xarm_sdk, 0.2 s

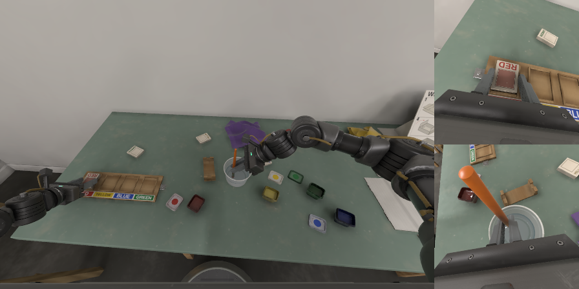R 495 -66 94, 5 66 -75, 100 -7 0, 10. L 473 544 28, 78 -6 -62, -8 -100 0, 51. Base. Head 0 48. Camera 129 2 641, 67 0 -74, 0 -100 0
right.set_servo_cartesian([494.9, -66.3, 93.9, 179.7, -41.8, 85.9])
right.set_gripper_position(80)
left.set_servo_cartesian([473.5, 543.8, 28.3, 179.7, -51.5, -4.2])
left.set_gripper_position(394)
base.move(0.0, 0.0, 0.0)
head.move(0.0, 48.1)

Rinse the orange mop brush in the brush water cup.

right.set_servo_cartesian([498.2, -99.4, 94.0, 179.9, -42.1, 85.9])
right.set_gripper_position(2)
left.set_servo_cartesian([473.5, 542.9, 29.2, 180.0, -51.5, -4.4])
left.set_gripper_position(320)
base.move(0.1, 0.0, 0.0)
